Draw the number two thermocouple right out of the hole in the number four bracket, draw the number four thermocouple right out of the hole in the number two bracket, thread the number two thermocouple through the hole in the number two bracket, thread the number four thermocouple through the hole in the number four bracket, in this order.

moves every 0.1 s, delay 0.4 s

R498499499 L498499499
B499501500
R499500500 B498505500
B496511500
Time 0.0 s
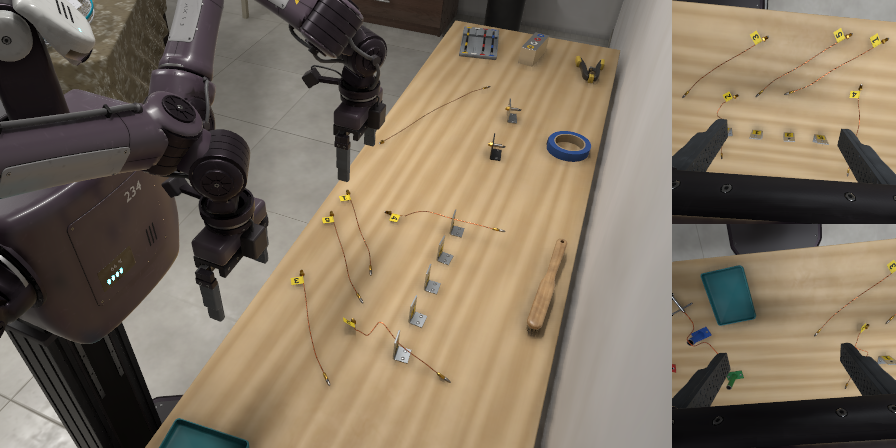C543 R466659388500600500542500591110e411568333 L511661467500600500542500591110e447582509

L499500502 B493517500
B491522500
B489526501
B487531501
B485535500
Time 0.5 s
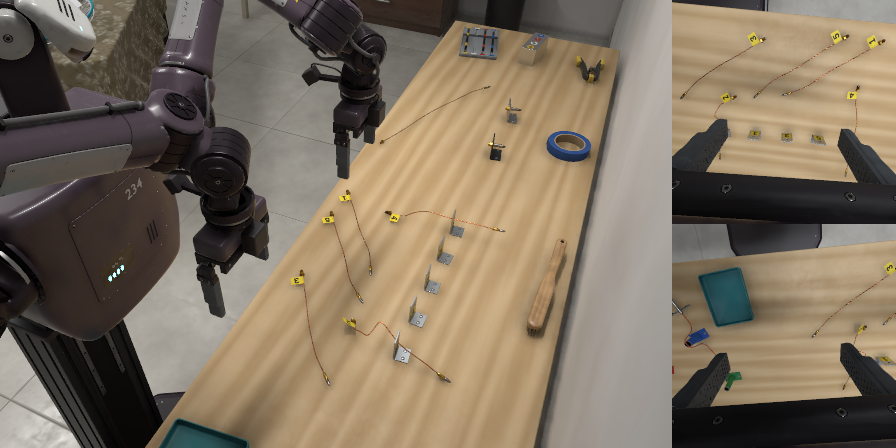C543 R466660392500600500542500591110e411568338 L511661471500600500542500591110e448582514

B484539500
B482543501
B481547501
B479550500
B478552500
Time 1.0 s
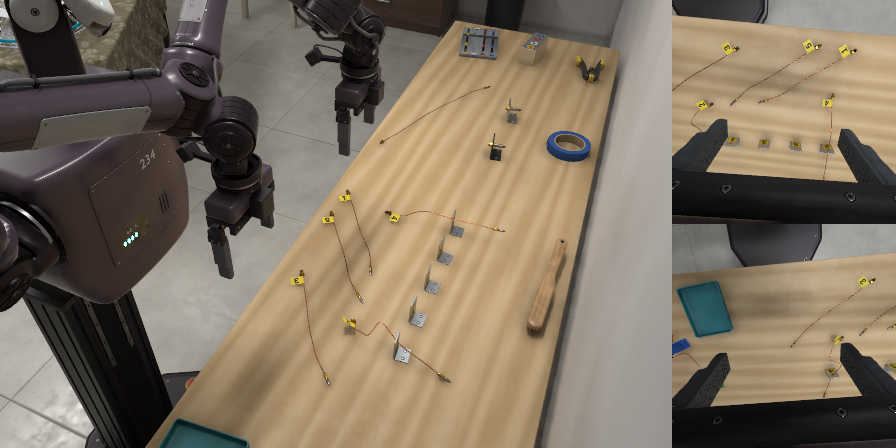C543 R467659412500600500542500591110e412568358 L511661491500600500542500591110e448582533

B477555501
R498499499 B477556501
B476558501
B475559501
B475559500
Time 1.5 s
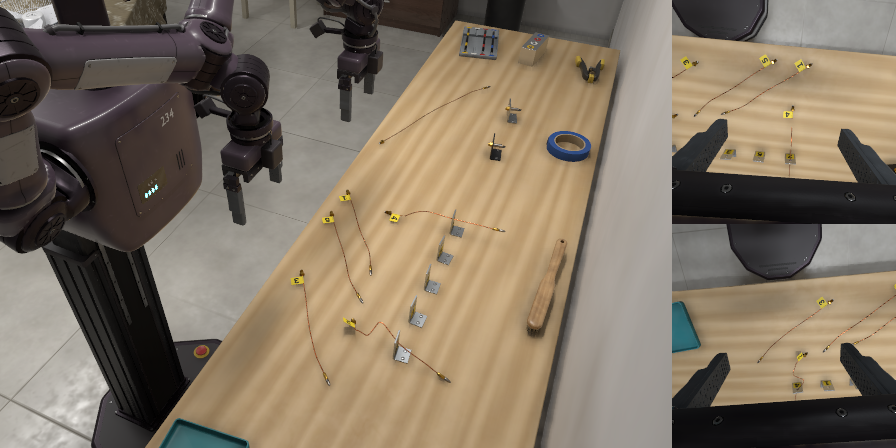C543 R468659443500600500542500591110e414568389 L512661522500600500542500591110e449582564

B476559500
B476558501
B476557501
B477556501
B477554500
